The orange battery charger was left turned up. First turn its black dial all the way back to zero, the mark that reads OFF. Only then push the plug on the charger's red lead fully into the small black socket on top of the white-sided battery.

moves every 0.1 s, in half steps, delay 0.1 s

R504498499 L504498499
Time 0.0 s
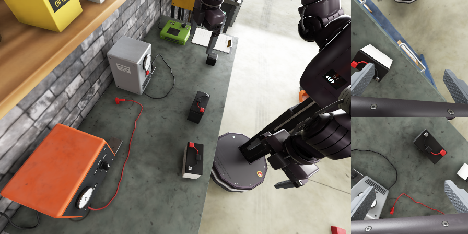C559 R534594391500600500545500411110e597516433 L578614282500600500545500411110e646530253

R507504509495494507500
R510514524485484516500
R513522534478476523500e545544595
R514524539475472526500e556562602 L503498505
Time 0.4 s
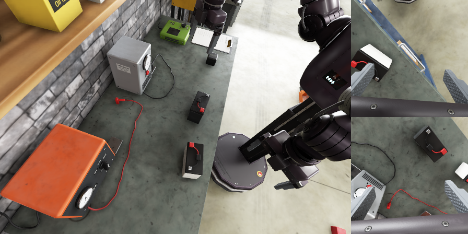C559 R535596394493599492552497415110e600520442 L578614282500600500545500411110e646529253

R513522531475472528500e551582596
R509518520480476525500e543582574
R506512511484478524500e545556550
R507512509486478524500e559528536
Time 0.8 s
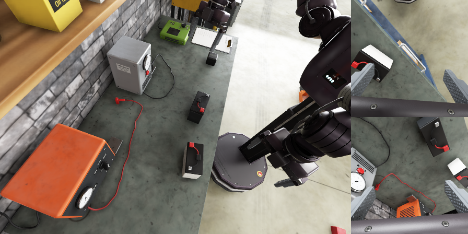C559 R536601401477593472569496428110e613536463 L578613283500600500545500411110e646530254

R508512511483478528500e575504524
R508512513483476532500e580498519 L506498499
R508512513482476538500
R504512511479476539500
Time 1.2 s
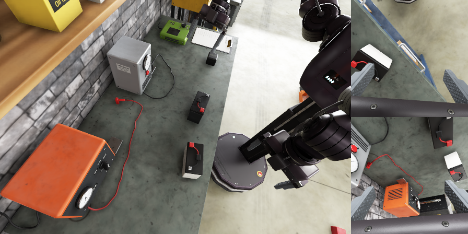C559 R537604403463582456581505442110e629539469 L578614282500600500545500411110e646530253

R501508506481476541500
R498506500482476546500
R495504491482478546500
R496500487484480548500
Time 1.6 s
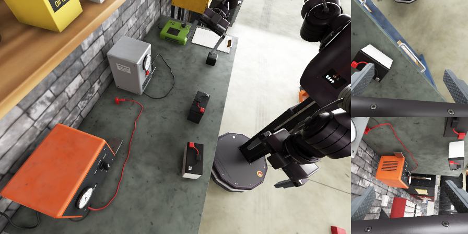C559 R536606404449559437586526455110e642543471 L578614282500600500545500411110e646530254

R495496483486484548500
R493494479486486550500
R490494474486488550500
R486492471488490551500
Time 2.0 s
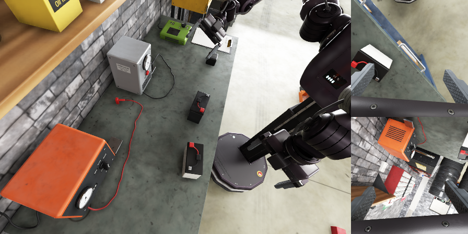C559 R534606400441531425576552462110e643549473 L578614282500600500545500411110e646530253

R485488467489494553500
R484486461489496553500
R483484457489498553500
R481484452489502553500
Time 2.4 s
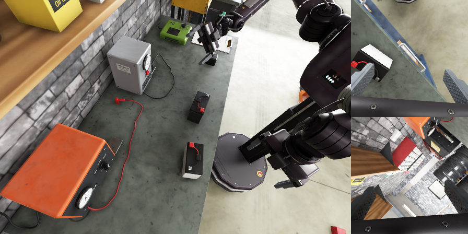C559 R530604392439500421552575460110e632558474 L578614282500600500545500411110e646530253

R478482450489506553500
R477480445491508553500
R476478439494512552500
R473478433498516548500
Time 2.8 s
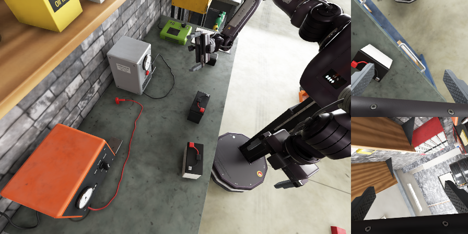C559 R524601381441471424516587454110e611568470 L578614282500600500545500411110e646530253

R467478420511518542500
R460478408524520538500
R457476404531522535500e440512448
R453478401531522531500e440506444
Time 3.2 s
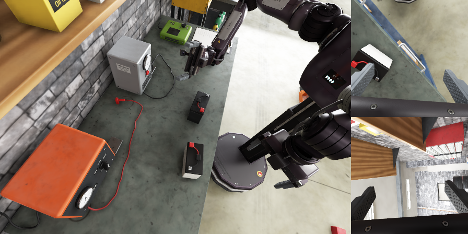C559 R515596362443460428481592464110e593577459 L578614282500600500545500411110e646530253

R451480403534520530500
R451484403536520528500
R451480403536520528500
R453482405536518526500
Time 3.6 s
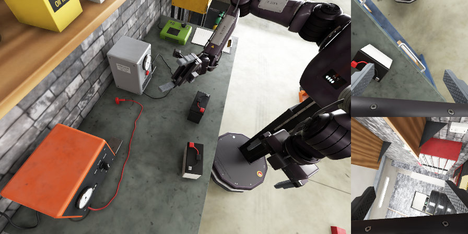C559 R503593341440465428456590493110e581578446 L578614282500600500545500411110e646530253

R451482405538518527500
R449484404540520527500e458482420
R448486406542518525500
R448486408545516524500
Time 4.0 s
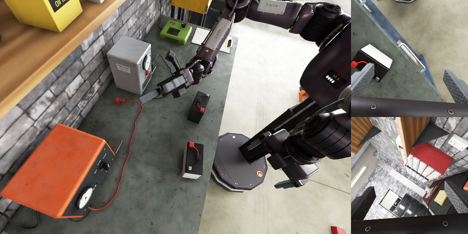C559 R492589319437473427440576525110e572576431 L578613282500600500545500411110e646529253

R447490412547516522500
R448492419549516522500
R449496425549514520500e485466408 Le497502504
R452498431548512518500
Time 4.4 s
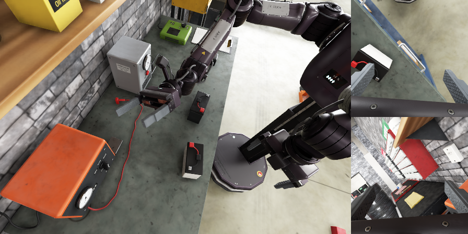C559 R479587300432488428433549555110e566571413 L578614282500600500545500411110e646529253

R460498447539510512500
R472500463529506507500
R485502483516504501500
hold
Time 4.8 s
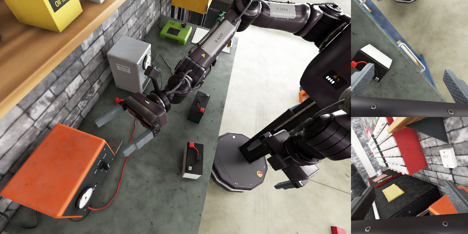C559 R471587288429500430432527569110e565565397 L578614282500600500545500411110e646529253

hold
R503498505500500500500
hold
R504504501 L502504500
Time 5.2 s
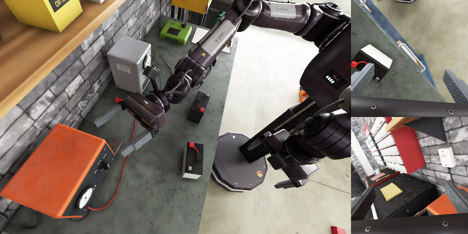C559 R471587289428501430433527569110e565565396 L578613282500600500545500411110e646529253

R504512499e500516488 L504512501e493518503
R504520501e500526488 L504520501e495528503
R504526501e500536490 L504528499e495536503
R504532501e500544490 L502536500e495540503
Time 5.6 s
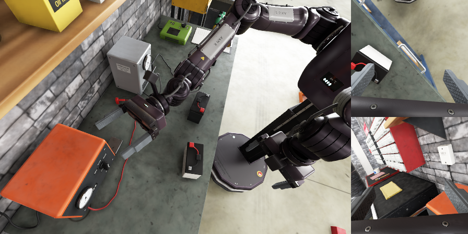C559 R471591288428501430433527569110e565567396 L578617282500600500545500411110e646532253

R504544501e500550488 L502546500e493546503
R502552502e500554488 L502552500e492550501
R502548500e500552488 L504548501e492548501
R504540501e500546490 L504540501e494544501
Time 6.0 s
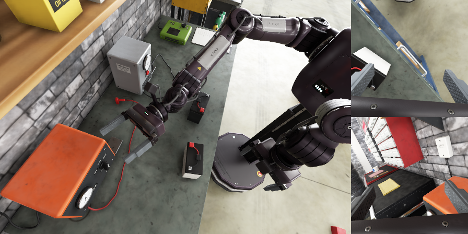C559 R470602289428501430433527569110e565577396 L578628282500600500545500411110e645542253

R506532501e502542490 L504534501e495540503
R506534503e502544490 L504536501e495540503
R504534501e500544490 L504536501e495540503
R504534501e500544490 L502534500e495540505
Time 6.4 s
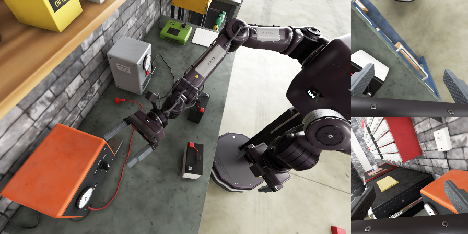C559 R471611289428501430433527569110e565585396 L578637282500600500545500411110e646551253

R504538501e500546490 L502538500e495542505
R502540500e500548490 L502542500e493544503
R502536500e500546490 L504540501e494542501
R504534501e500542490 L504536501e496540501
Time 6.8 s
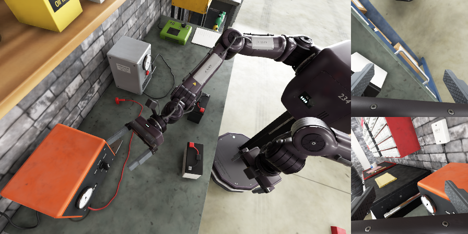C559 R470619288428501430433527569110e565595396 L578646282500600500545500411110e645559253

R504536501e502542490 L504534501e495540503
R504534501e502542490 L502534500e495540503
R504532501e501542492 L502534500e495540503
R504536503e501544492 L502538500e495540503
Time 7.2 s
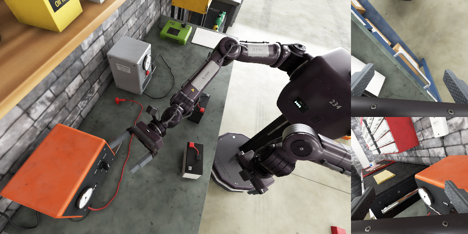C559 R471628288428501430433527569110e565603395 L578654282500600500545500411110e645568253

R504538501e502546490 L502538500e495542503
R504538501e502546490 L504538501e495542503
R504538501e500546490 L504540501e495544503
R504540501e500548490 L502542500e496546501
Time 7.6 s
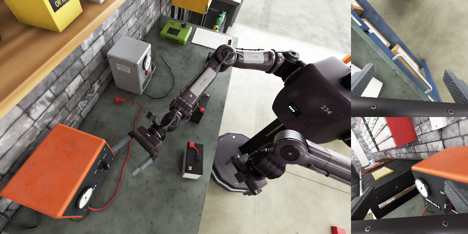C559 R471637288428501430433527569110e565612396 L578663282500600500545500411110e645577253

R504538501e500546490 L502538500e495544503
R502540500e500548490 L502540500e495544503
R504538501e501548492 L504540501e495544503
R504532501e501544492 L504536501e497542504
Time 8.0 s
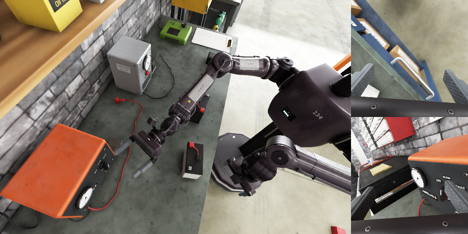C559 R471646288428501430433527569110e565621395 L578672282500600500545500411110e645586253

R502522500e501536494 L502526500e497536504
R504514501e501526492 L502514500e495524503
L502506500e495510503
hold
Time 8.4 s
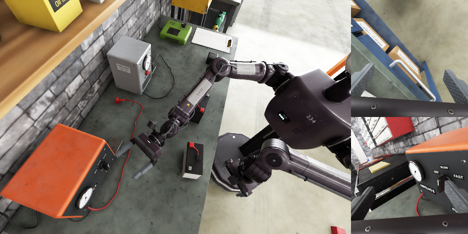C559 R471651288428501430433527569110e565628396 L578677282500600500545500411110e646593253

hold
hold
R487504494
R472504487
R468502485
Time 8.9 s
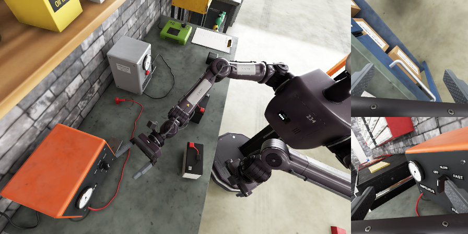C559 R469651288428501430433527569110e565629394 L578677282500600500545500411110e646593253

R473502481
R483500483
R492500485
R498498486 L504498501
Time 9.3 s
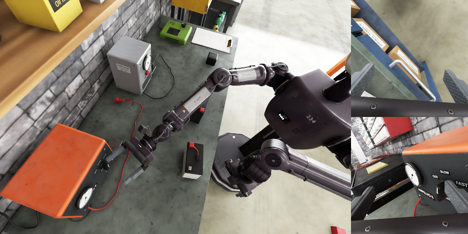C559 R462652284429501430433527569110e567633384 L578677282500600500545500411110e646593253

R500500486
R500502486
R499504484
R500506486
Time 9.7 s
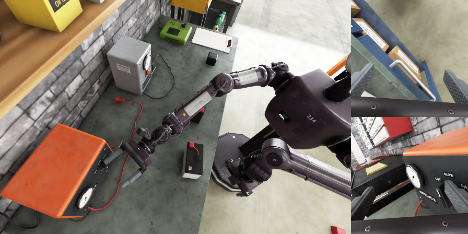C559 R461652281428501431433527570110e568635378 L578677282500600500545500411110e646593253

R503506492
R507506495
hold
R509510497
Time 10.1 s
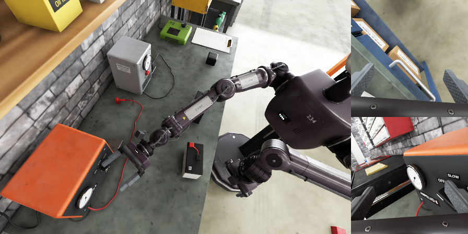C559 R460652279428500431433526570110e570638373 L578677282500600500545500411110e646593253

hold
hold
R510502500501498496460
R513494504501498496460
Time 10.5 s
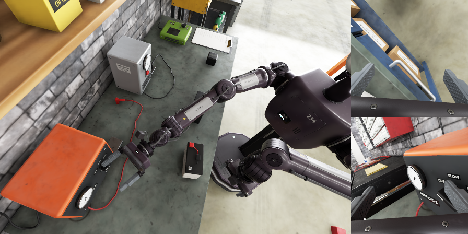C559 R460652279428500431433526570110e570638372 L578677282500600500545500411110e646593253

R526488514498498498460
R538484530498500498460
R540490555503510494463
R534502577510522491500
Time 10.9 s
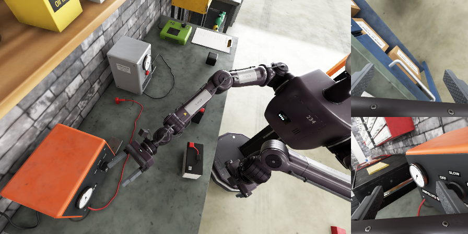C559 R465651281428501431434527570076e566632384 L578678282500600500545500411110e646593253

R525514593512528488500e496464576
R513522606514528488500e501474571
R500526613514530488500e504486563
R489526616512530488500e505494554
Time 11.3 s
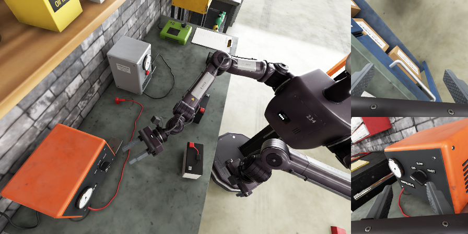C559 R470654301417513446450525583053e565623404 L578677282500600500545500411110e646593253

R481528616512528488500e507498546
R475530617512528488500e506502537
R473532617510528487500e505504531
R473532615508528487500e504506525
